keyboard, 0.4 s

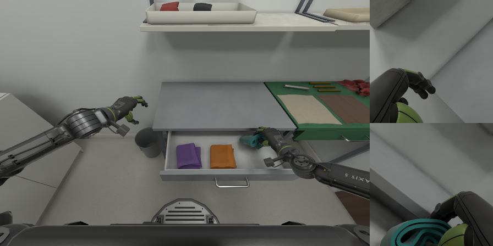R 366 524 347, -6 84 53, -9 -54 84, 8, tips 16 36 123, 23 59 124, 6 59 124, -10 43 56, -22 42 51. L -199 392 387, 17 88 44, -33 47 -82, 70, tips 15 -5 124, 24 -89 125, 6 -90 125, -10 -41 66, -21 -39 60. Base. Head 0 50. Camera 1280, 0 76 64, 100 0 0

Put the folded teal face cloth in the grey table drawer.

R> a1 f9 s15 k6 l1 x8
